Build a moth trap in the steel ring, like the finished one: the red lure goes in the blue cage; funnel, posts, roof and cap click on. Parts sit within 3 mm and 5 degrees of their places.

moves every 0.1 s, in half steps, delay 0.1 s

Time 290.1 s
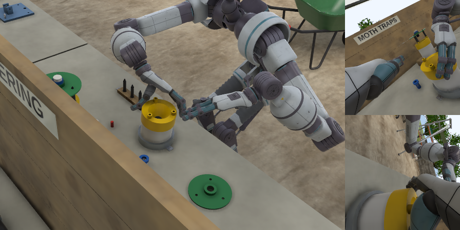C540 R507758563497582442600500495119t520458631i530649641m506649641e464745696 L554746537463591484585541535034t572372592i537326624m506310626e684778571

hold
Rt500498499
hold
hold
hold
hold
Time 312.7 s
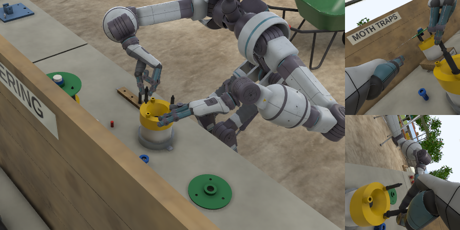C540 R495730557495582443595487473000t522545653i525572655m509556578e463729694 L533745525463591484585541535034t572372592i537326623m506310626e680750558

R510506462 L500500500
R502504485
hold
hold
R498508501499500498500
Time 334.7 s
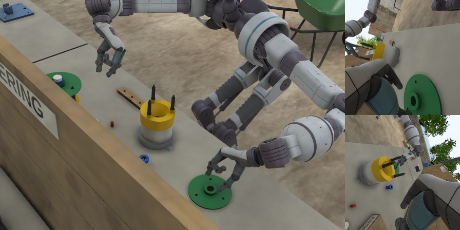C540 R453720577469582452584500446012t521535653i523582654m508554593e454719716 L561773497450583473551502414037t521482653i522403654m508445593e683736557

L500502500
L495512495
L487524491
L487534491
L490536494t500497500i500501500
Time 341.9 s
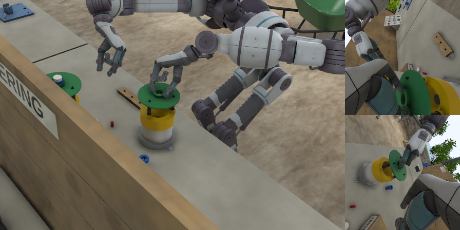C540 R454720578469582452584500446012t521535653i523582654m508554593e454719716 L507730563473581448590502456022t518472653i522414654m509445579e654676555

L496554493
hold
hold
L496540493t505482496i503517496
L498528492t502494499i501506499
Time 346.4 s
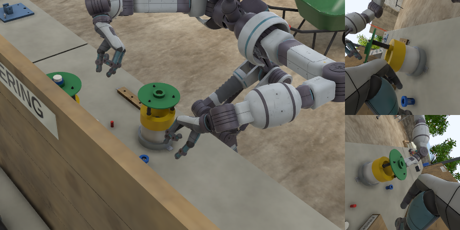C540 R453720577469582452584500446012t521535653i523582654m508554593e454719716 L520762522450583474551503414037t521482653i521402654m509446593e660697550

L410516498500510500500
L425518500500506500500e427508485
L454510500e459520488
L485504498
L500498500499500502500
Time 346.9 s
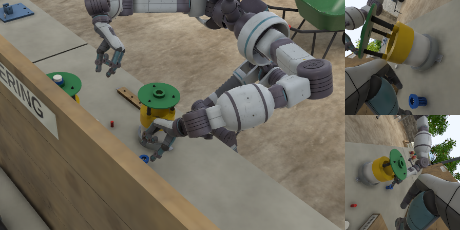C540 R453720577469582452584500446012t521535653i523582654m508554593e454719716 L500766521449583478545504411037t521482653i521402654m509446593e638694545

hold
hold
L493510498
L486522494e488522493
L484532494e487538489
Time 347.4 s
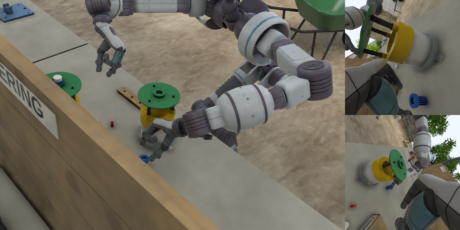C540 R453720577469582452584500446012t521535653i523582654m508554593e454719716 L500766521448582477545504411037t521482653i521402654m509446593e638695545

L488536495e491538490
L493536498t500496500i500504500e496532493
L496534499t500495500i500505500e496534493
L498526501e501526496
Lt500496500i501505500e501514498
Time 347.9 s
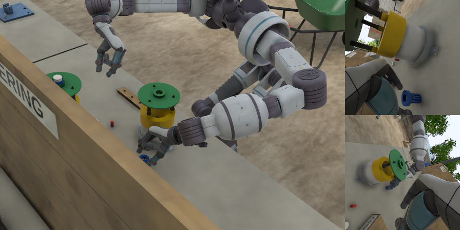C540 R453720577469582452584500446012t521535653i523582654m508554593e454719716 L497776520448583477545504411032t521478653i521406654m509446593e636705543

L500500500
Lt500497500i501504500
Lt500497500i500504500
Lt500497500i500504500
Lt500497500i500504500
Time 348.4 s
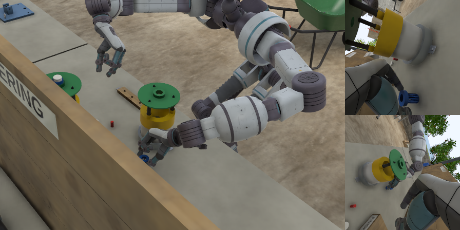C540 R453720577469582452584500446012t521535653i523582654m508554593e454719716 L497777520448582477545504411026t521474653i522411654m509446593e636705543

Lt500497500i500504500
Lt500497500i500504500
Lt500496500i501504500
Lt500501500i500501500
Lt500496499i500504499m500500499
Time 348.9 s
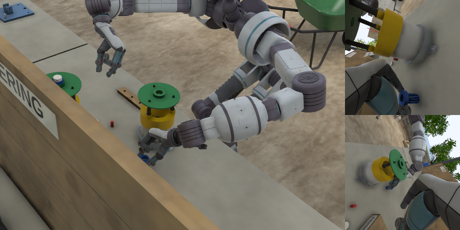C540 R453720577469582452584500446012t521535653i523582654m508554593e454719716 L497777520448582477545504411020t522471653i523416655m509446593e636705543

Lt501492498i501508498m500501496
Lt501488498i502510498
Lm500500496
Li501511498m500500496
Lm500500496
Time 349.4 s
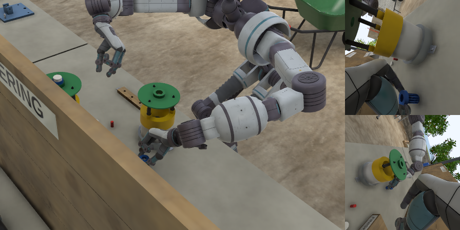C540 R453720577469582452584500446012t521535653i523582654m508554593e454719716 L497777520448582477545504411017t522469653i523417655m509446588e636705543

Lm500500496
Lt501489498m500500496
L500498500
L504486499m500500496
L510470499
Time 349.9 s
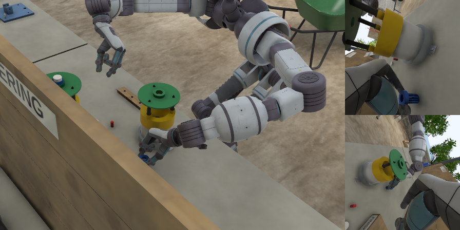C540 R453720577469582452584500446012t521535653i523582654m508554593e454719716 L497776520448582477545504411017t521470653i523417655m509446582e636705543

L530454502
L549442505m500498498
L566432505500498500500
L575424508
L576420512502498499500
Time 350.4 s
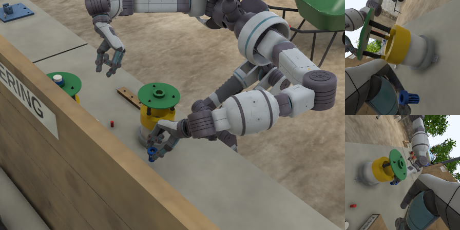C540 R453720577469582452584500446012t521535653i523582654m508554593e454719716 L508762521448582476546503411018t521470653i523417655m509444578e652704545

L573418515502498499500
L569418518
L567416523501496498500
L560412531
L552410539500498500500
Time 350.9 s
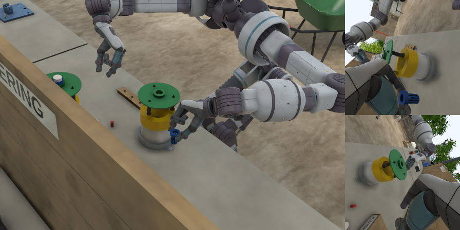C540 R453720577469582452584500446012t521535653i523582654m508554593e454719716 L525743525449582475548504412018t521470653i523417655m509444578e666709549

L539410549500498500500
L520412559502496499500
L494420570
L469434577501498498500
L443454580499498498500
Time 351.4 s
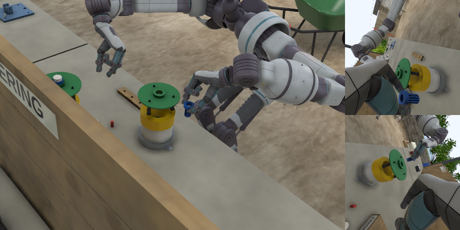C540 R453720577469582452584500446012t521535653i523582654m508554593e454719716 L532719540449582474551504414018t521470653i523417655m509444578e671708551

L428470576500498500500
L418486570
L416500563501498502500e442444493
L427510549
L443516534
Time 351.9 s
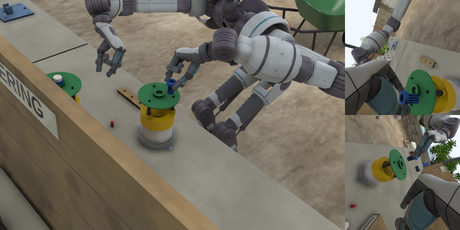C540 R453720577469582452584500446012t521535653i523582654m508554593e454719716 L513714559451583472553503415018t521470653i523417655m509444578e658692550

L469512517
hold
hold
L502500499
hold
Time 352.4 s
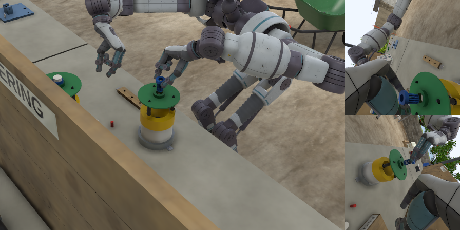C540 R453720577469582452584500446012t521535653i523582654m508554593e454719716 L508716562450582472553503415018t521470653i523417655m509444578e655690550

L497504503502500501500
L497508503503500503500
L498510501
L500510500
L500514500
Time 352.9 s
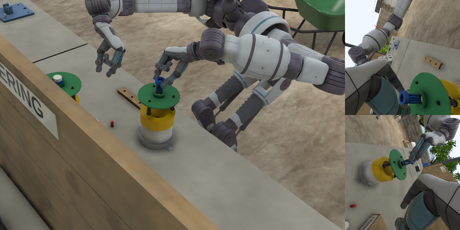C540 R453720577469582452584500446012t521535653i523582654m508554593e454719716 L507717562449582474553505415018t521469653i523417655m509444578e655691550

L500516500
L499512498
hold
hold
hold
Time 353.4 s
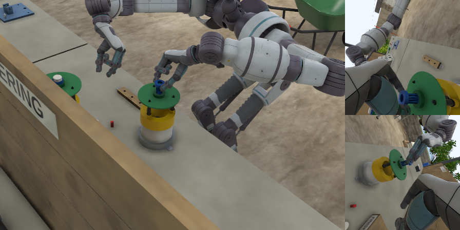C540 R453720577469582452584500446012t521535653i523582654m508554593e454719716 L507720562449582474553505415018t521470653i523417655m509444578e656692549

L501512502
L502524499499500498500
L502530499
L500528500499500498500t501492499i501508498
L500528500499500498500t500497500i500503500
L500526500499500498500t500501500i500499500
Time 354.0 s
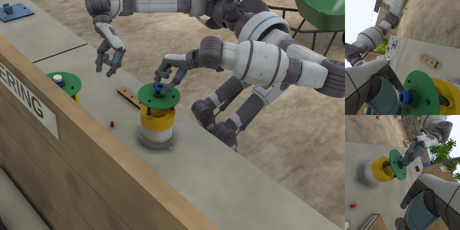C540 R453720577469582452584500446012t521535653i523582654m508554593e454719716 L507725562450582473553504415019t521470653i523417655m509444578e656694549

L500518500
Lt500501500
Lt500501500i500499500
hold
Lt500505500i499495500m500500501
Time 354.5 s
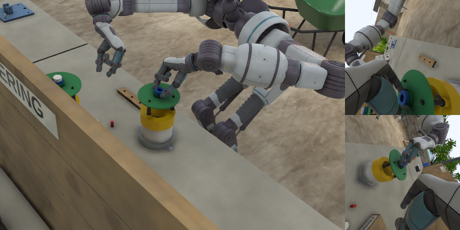C540 R453720577469582452584500446012t521535653i523582654m508554593e454719716 L507728562450583473553504415022t521472653i522415655m509444578e656694549

Lt501509500i499491500m500501506
Lt501507500i499490499m500501507
Lt500502500i499495500m500500507
Li500500499m500500507
R500502500t500497500i500503500 L501496502i500502500m500500506
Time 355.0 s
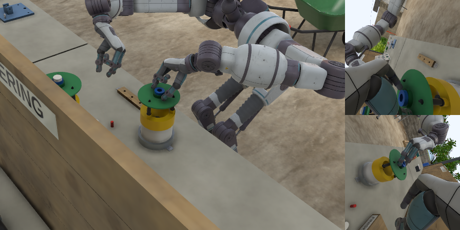C540 R453720577469582452584500446012t521535653i523582654m508554593e454719716 L507729562451583473553504415034t522479653i521405655m509445586e656694549

R504520499500498500500 L505478503t500499500m500501505
R506542500498496499500 L508460500
R510568499497494497500 L512454484498504501500
R511584501496490495500e495558514 L512458461499508502500
R512594499496488493500e497564513 L516458431497516505500
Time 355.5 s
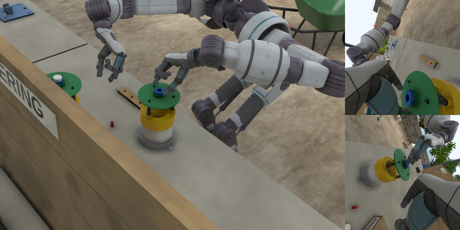C540 R455730577472582450586498449017t521532653i523584654m508554593e454728718 L509721561450582473551503414031t521478653i521406654m509446592e657694549

R514594498494486493500e501572512 L518458408495520505500m500500501
R516596498494486493500e506576507 L521460395494524508500
R514596498494486493500e508572506 L520466391492526508500
R512596499496486493500e509568504 L519470389492526508500
R510590499496488493500e511564503 L518476391492524508500
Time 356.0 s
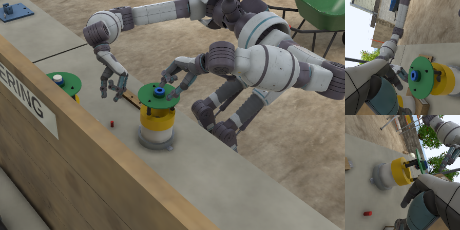C540 R459752576482580443591491459017t521532653i523584654m508554593e454743720 L513711539440578480535503406031t521478653i521406654m509446593e655695548

R508574500496492495500e511552503 L516484406493518506500
R508556498497494497500e509536502 L511494426495510504500
R506530498e504518499 L506498461
R502512501e502508499 L503500487
hold
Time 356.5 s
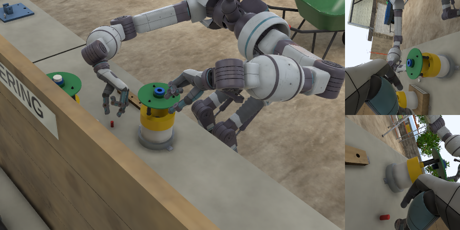C540 R461770576489579440593486466017t521532653i523584654m508554593e457755721 L516708518434574487521501402031t521478653i521406654m509446593e649694547

hold
R496514495
R490530488
R490540488 L499502498
R493538491t500502500
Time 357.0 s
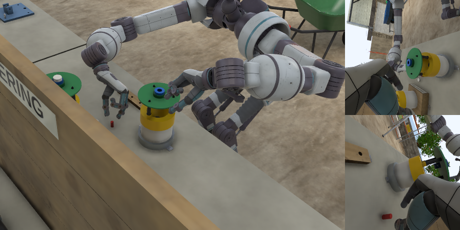C540 R460773575490580440593487466017t521532653i523584654m508554593e458757719 L516708518434574486521500402031t521478653i521406654m509446593e649693547

R497538497t500505500i500497500
R499534498
R500522500t500504500i500497500
Rt500503500i500496500
Rt500503500
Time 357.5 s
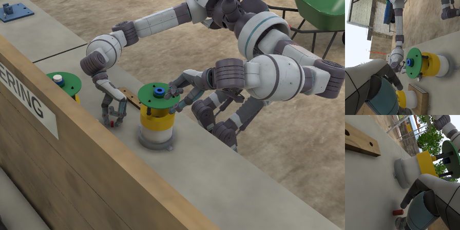C540 R459781574489579440593487466011t521537653i523582654m508554593e459761719 L516708518434574486521500402031t521478653i521406654m509446593e649693547

Rt500503500i500496500
Rt500503500i500496500
Rt500503500i500496500
Rt500503500i501496500
Rt500503500i501496500
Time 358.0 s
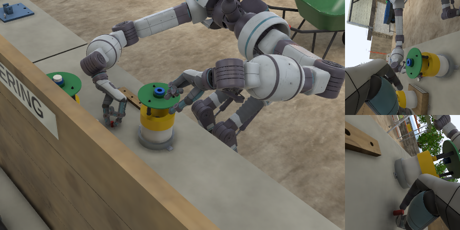C540 R459781574489579440593487466002t522542653i524575655m508554593e459761719 L516708518434574486521500402031t521478653i521406654m509446593e649693547

Rt500503500i501496500
Rt500499500i499500500
Rt500503499i500497499m500500499
Rt501507498i501493498m500499496
Rt501509497i502492497
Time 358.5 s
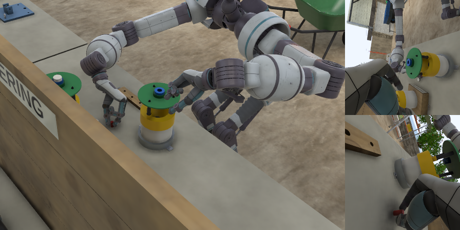C540 R459781574489579440593487466001t522543653i524573655m508554593e459761719 L516708518434574486521500402031t521478653i521406654m509446593e649693547

Rm500500496
Rt501508498i501492498m500500496
Rm500500496
R500492500m500500496
R500476500e494480500
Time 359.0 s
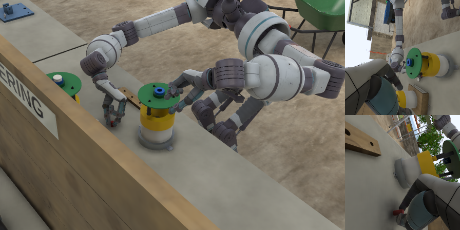C540 R459781574489580440593487466000t522544653i524572655m508554585e459761719 L516708518434574486521500402031t521478653i521406654m509446593e649693547

R500452500m500500496
R500426500
R504408499500498500500m500500496
R508398498e489442484
R512396497500496500500m500501498e491438482
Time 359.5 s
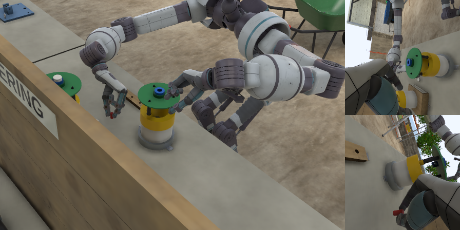C540 R460764574490579440593487466000t522544653i524572655m509554580e457750717 L516708518434574486521500402031t521478653i521406654m509446593e649693547

R515394496500496500500e494438477
R523396494e497444476
R528396490500498500500e499444475
R537402490500496500500e503446472
R544406488500496500500e505446474
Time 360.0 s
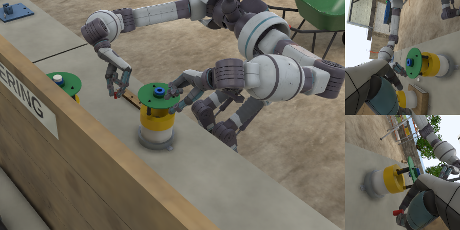C540 R465737572491580440594487469000t522544653i524572655m509555579e456735711 L516708518434574486521500402031t521478653i521406654m509446593e649694547

R556412485500496500500e508450471
R567422481500496500500e510454470
R579436478e512460468
R587450476498498501500e512468470
R595470476498496499500e512478470
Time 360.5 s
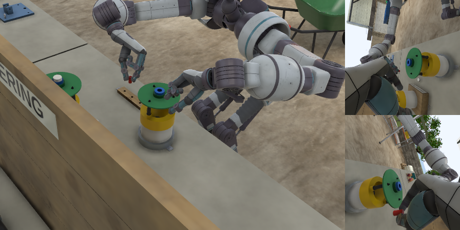C540 R480718568493580440595487471000t522544653i524572655m509555579e458725705 L516708518434574486521500402031t521478653i521406654m509446593e649693547

R597492475e514492467
R589508477500498500500e513500472
R571516480500498500500e511504478
R546516487
R521510494
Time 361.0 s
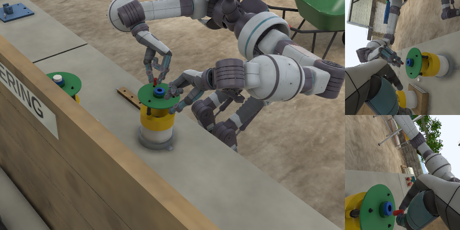C540 R504717562494580440596487473000t522544653i524572655m509555579e462723697 L517708518434574486521500402031t521478653i521406654m509446593e649694547

hold
hold
hold
R501498496513500503500
R502496491528500503500
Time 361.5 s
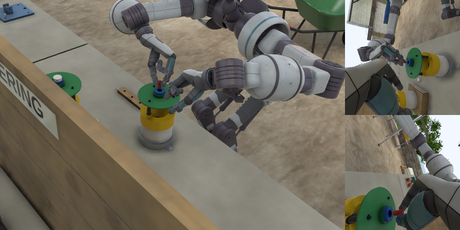C540 R506718562494579439596487474000t522544653i524572655m509555579e462723697 L516708518434574486521500402031t521478653i521406654m509446593e649694547

R503494489532500504500
R502500491526500505500
R501500496516500504500
hold
hold
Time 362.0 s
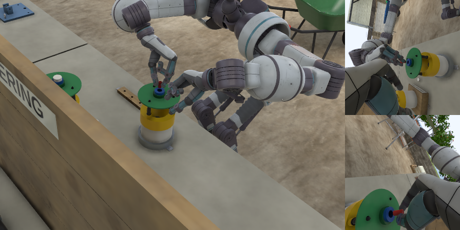C540 R506718560492590458596495472000t522544653i524572655m509555579e468713687 L517708518434574486521500402031t521478653i521406654m509446593e649694547

hold
R500508500496500499500
R500516500493500498500
R500524500493500498500
R500522500
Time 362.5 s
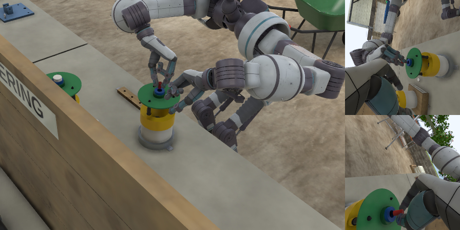C540 R506720560493589455596494472000t522544653i524572655m509555579e466716689 L517708518434574486521500402031t521478653i521406654m509446593e649694547

R500514500
hold
hold
hold
R500504500t501506498i501494498m500501500e499496502
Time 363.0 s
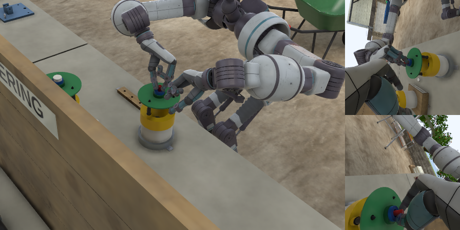C540 R506722560493589454596493472000t522544653i524572655m509555579e466718689 L517708518434574486521500402031t521478653i521406654m509446593e649694547

R500506500t500502499i500498499m500501500
Rt500499500i500501500m500499500
R500502500m500499500
Rt500499500i500501500
Ri500501500
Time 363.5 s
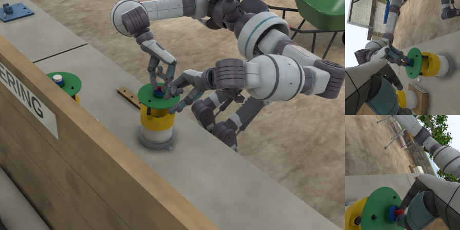C540 R506723560493589454596493472001t521542653i524573655m509555579e466718690 L516708518434574486521500402031t521478653i521406654m509446593e649694547

Rt500497500i499503500
Rt500494500i499506500m500500502
Ri499506500m500500505
Rm500497507
Rm500499508
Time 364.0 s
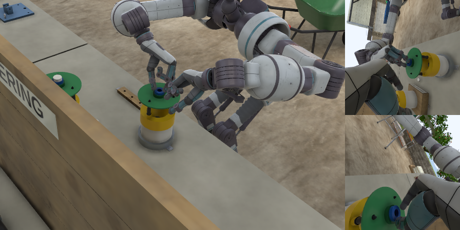C540 R506723560493589454596493472010t521536653i523580655m509554584e466718690 L516708518434574486521500402031t521478653i521406654m509446593e649694547

R500496500m500501506
R499480504m500501503
R500462506500502500500m500500503
R495456495502508499500m500500503
R485460477504516499500
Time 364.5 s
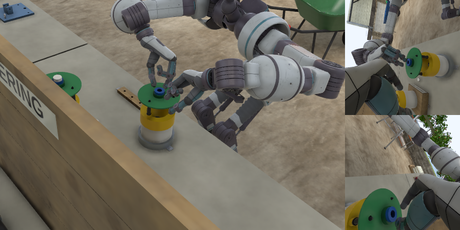C540 R506718561493589455595493471010t521536653i523580655m509553590e466716690 L516708518434574486521500402031t521478653i521406654m509446593e649694547

R478468456506524500500m500501502e522450475
R471472442509532502500e531444469
R470476438509538502500e534446466
R470482438509538502500e536446465
R470486438507538502500e542436465
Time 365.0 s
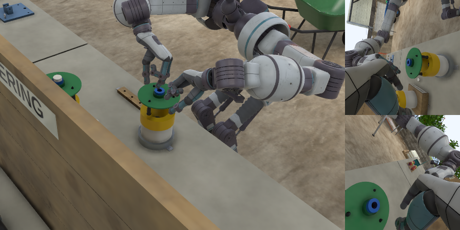C540 R499710549482592464585496447011t521536653i523580655m509554593e472704683 L517708518434574486521500402031t521478653i521406654m509446593e649694547

R467488434507538502500e551424467
R469500440506532500500e552438465
R472502445502524501500e549452466
R482504466501514502500e530476481
hold
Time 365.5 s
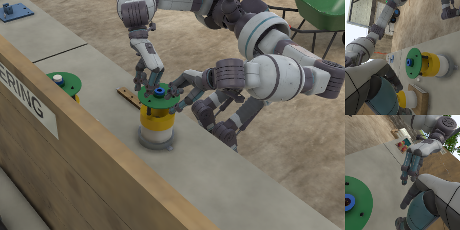C540 R491709535474594476568500426011t521536653i523580655m509554593e485688673 L517708518434574486521500402031t521478653i521406654m509446593e649694547

hold
hold
R485518513498498501500t500498500i500502500
R470538527496494501500t500494500i499506500
R450554545496490501500t500491501i499509500
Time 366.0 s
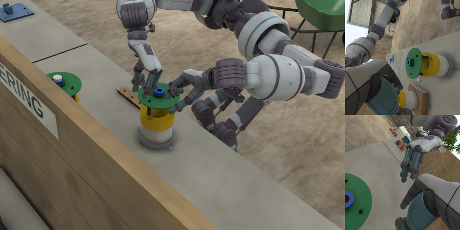C540 R488713536473593474568500427014t521534653i523583655m509555593e482690675 L517708518434574486521500402031t521478653i521406654m509446593e649694547

R441558556494488502500t500489501i498510500e433546564
R435562564492486502500t500492500i499507500e431550573 Le500500500
R435562566491482505500e435556578
R433560564491480505500e442562576
R433562564490480503500e449564570
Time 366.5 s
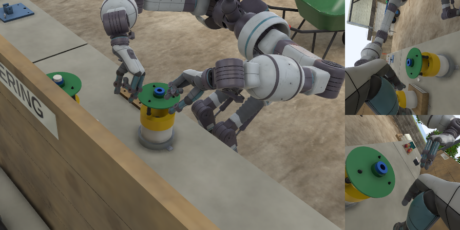C540 R473726550474590465577497436030t521523653i522593655m509555593e468700690 L516708518434574486521500402031t521478653i521406654m509446593e649694547

R432566562490480503500e455568571
R436564561490480503500e462568566
R440572560491480505500e468570559
R441574556491480505500e476570554
R446580552491482505500e480572549
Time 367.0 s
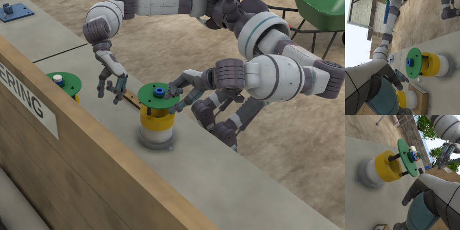C540 R457743566478585452587495451030t521523653i522593655m509555593e457718708 L516708518434574486521500402031t521478653i521406654m509446593e649694547

R447586550493484504500e486570545
R452590544492484502500e490568540
R459588538492486502500e495564533
R467580530495490504500e499554525
R477564523497492503500e499536519
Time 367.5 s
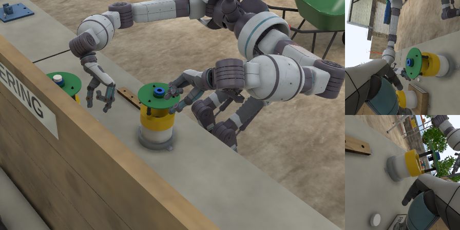C540 R444767578483580443594495465030t521523653i522593655m509555593e454739721 L516708518434574486521500402031t521478653i521406654m509446593e649694547

R489538511e500520508
R497514505
hold
hold
R498514492
